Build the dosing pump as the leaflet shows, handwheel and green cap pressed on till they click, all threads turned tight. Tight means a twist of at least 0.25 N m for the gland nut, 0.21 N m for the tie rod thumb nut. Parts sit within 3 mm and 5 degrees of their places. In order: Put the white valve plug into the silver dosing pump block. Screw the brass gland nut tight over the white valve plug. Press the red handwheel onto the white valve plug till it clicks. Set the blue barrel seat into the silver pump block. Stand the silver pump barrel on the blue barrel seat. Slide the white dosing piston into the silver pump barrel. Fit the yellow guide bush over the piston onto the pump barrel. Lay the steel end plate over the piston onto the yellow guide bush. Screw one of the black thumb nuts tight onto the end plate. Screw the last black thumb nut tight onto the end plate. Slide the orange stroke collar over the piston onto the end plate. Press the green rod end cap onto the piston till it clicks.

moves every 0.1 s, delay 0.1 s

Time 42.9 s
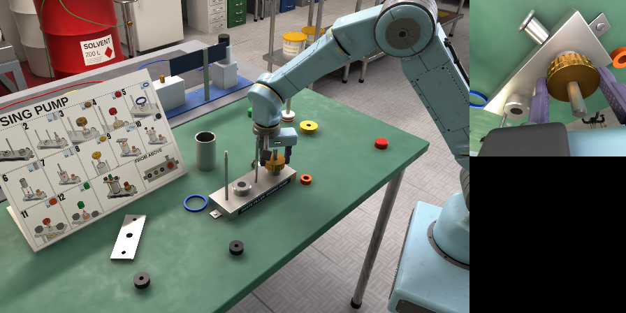C537 R520660456499600500599501515054e577558427

hold
R499501500500500500510
R498501499
hold
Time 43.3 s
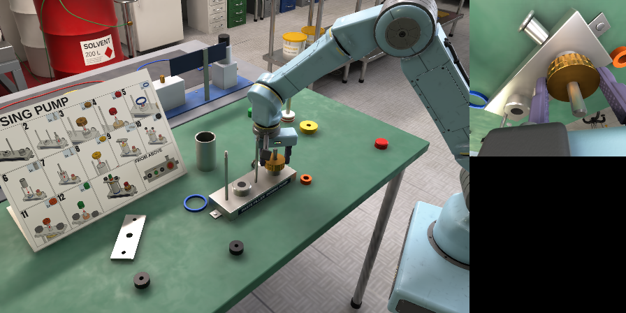C537 R520660456499600500599501514055e577558427

R499499500
hold
R500500499500496500500
R502500494499476502500
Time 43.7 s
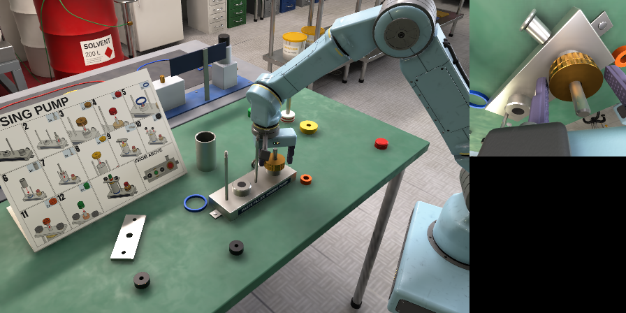C537 R519660456499600500599501514064e577558427

R504499489498455503500
R507499488499445502500
R509500489501444502500
R512500492501444502500
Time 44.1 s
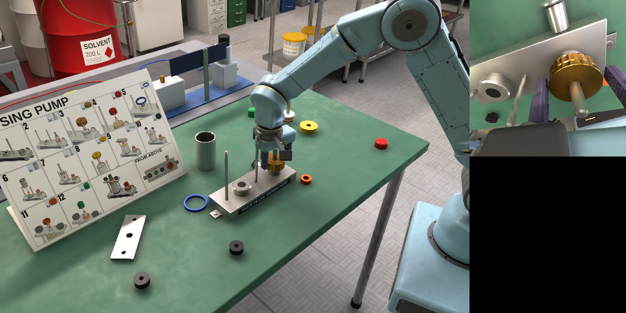C537 R521660452497600498576503565064e581556431

R513500495501445501500
R514500498502444501500
R515500500501444502500
R515500503501444502500
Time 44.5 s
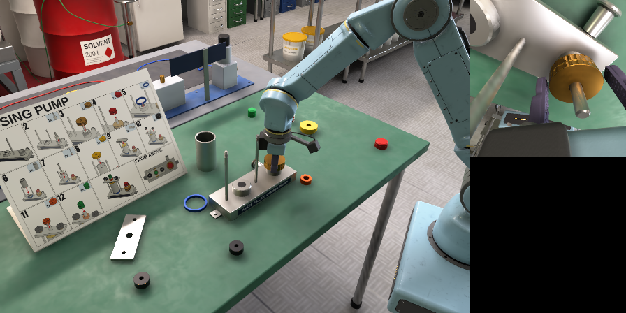C537 R527660450497600498502502600064e587554436

R513500507501444501500
R511500509502444501500
R509501511501444501500
R507501512501445500500
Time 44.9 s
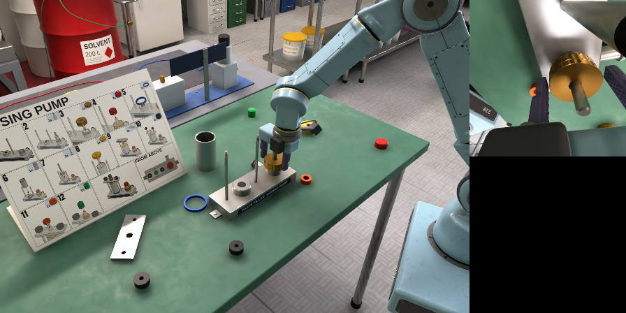C537 R532660452497600498425499567064e593553444

R504500514502446500500
R501500514501447500500
R498500514501447500500e508511525
R495500514501448500500
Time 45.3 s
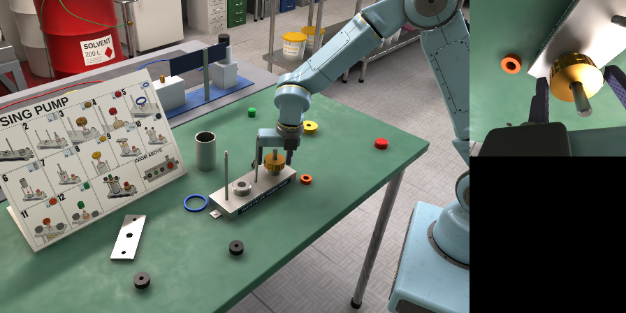C537 R534660458499600499401499490064e597556453

R493500512501448500493
R493500508500463500500
R496500502500484500481
R498499499
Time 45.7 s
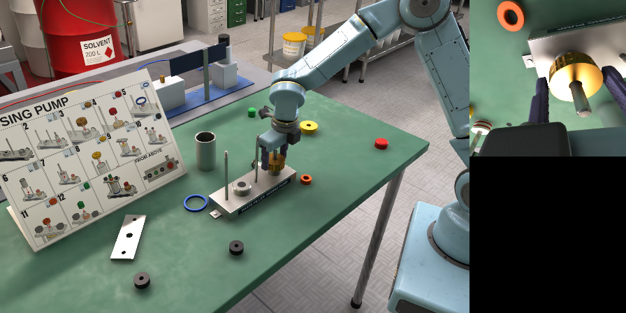C537 R532660463499600500431499428058e599561462

hold
hold
R501500500
R502500497500514500500
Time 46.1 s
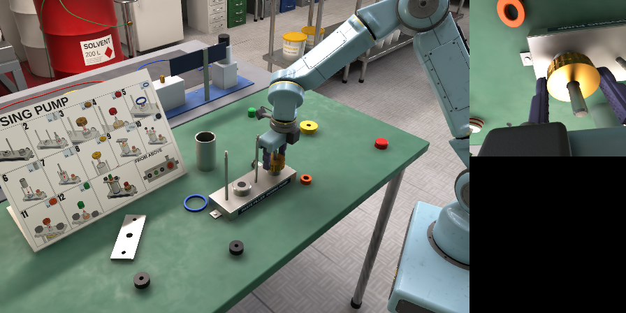C537 R531660463499600500433499426054e598561462

R505500493500535499500
R506500490500547499500
R504500488500551499500
R502500487500552499500
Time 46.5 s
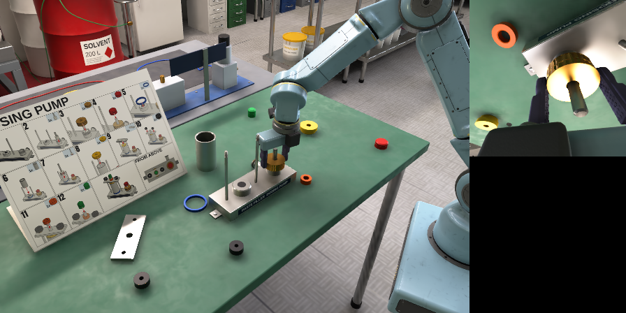C537 R533660460499600500408499461054e598558458

R499500487500551499500
R496500488500551499500
R494500488500551499500
R492500490500552499500
